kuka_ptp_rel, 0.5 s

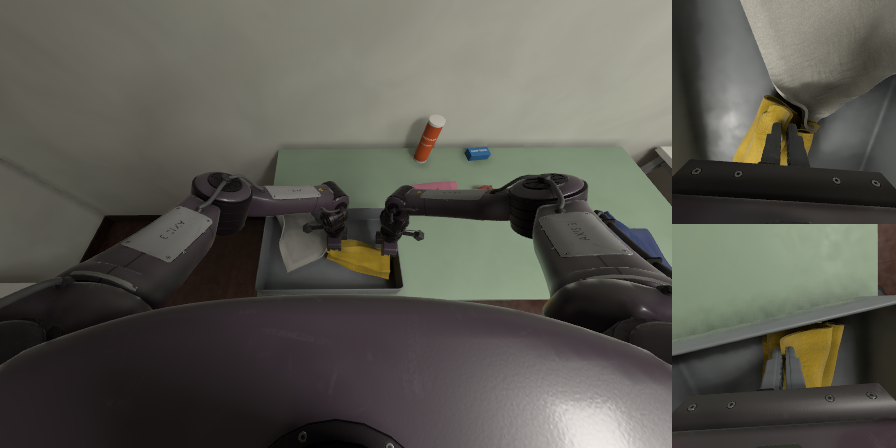R joints 65 27 -115 74 -54 -10 55, 422 -184 66, -8 -5 -100, -99 12 7, 4. L joints 63 0 -116 53 -56 -4 57, 442 5 65, -6 0 -100, 100 0 -6, 7. Torso joints 940. Base. Head 0 62. Camera 121 -1 851, 47 0 -89, 0 -100 0

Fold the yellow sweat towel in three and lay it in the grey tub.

R: PTP_REL {A1 0.20, A2 0.17, A3 0.14, A4 0.52, A5 -0.29, A6 -0.16, A7 0.25}
R: GRIP(6.1)
L: PTP_REL {A1 0.32, A2 0.48, A3 0.23, A4 1.03, A5 -0.25, A6 -0.32, A7 0.35}
L: GRIP(5.7)
